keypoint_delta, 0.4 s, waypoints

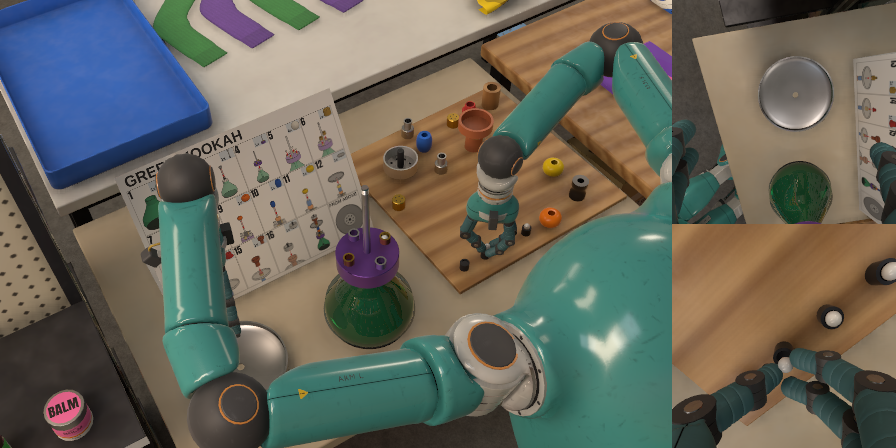R 219 1183 935, 0 100 0, 99 0 -12, 1, tips 0 -10 145, 12 12 146, -12 5 145. L -228 958 690, -1 100 0, -31 -1 95, 126, tips 0 75 145, 12 -74 147, -12 -74 147. Base. Camera 1231, -4 76 65, 100 5 0

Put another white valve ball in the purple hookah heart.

R500467500506499499497499501t500504498i500495498m500500500 B500500500
